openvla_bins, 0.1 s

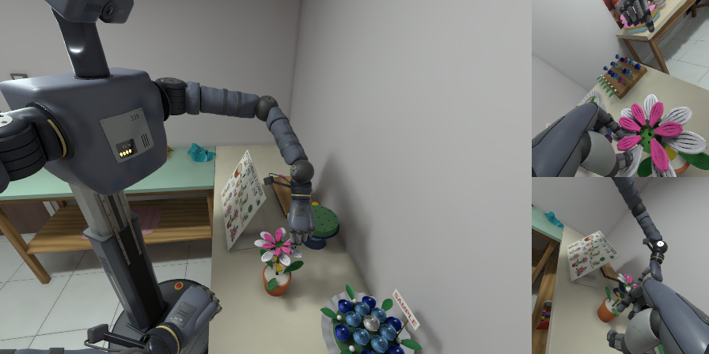R -144 303 540, 12 56 82, 37 -79 49, 18, tips 15 24 124, 15 70 125, 6 44 74, -10 40 66, -22 39 59. L 85 203 742, -3 84 54, 5 -54 84, 11, tips 15 -27 125, 15 -65 126, 7 -43 70, -10 -40 63, -22 -40 56. Base. Camera 802, 5 -84 -53

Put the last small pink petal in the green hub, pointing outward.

128 128 128 128 128 128 46 128 128 128 128 128 128 128 128 128 128 128 128 128 128 128 128 128 128 128 128 128 33 128 128 128 128 128 128 128 128 128 128 128 128 129 128 129 128 128 128
